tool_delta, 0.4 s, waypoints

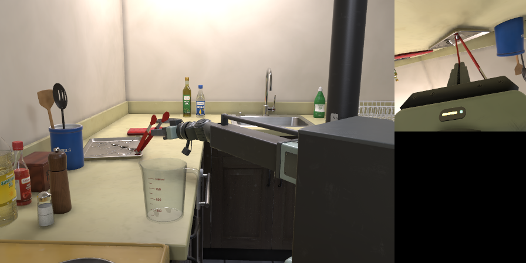R -171 287 1455, -77 15 62, -62 0 -78, 4. Camera 410, 0 19 98, 100 0 0

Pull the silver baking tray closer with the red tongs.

R525454348488501498497
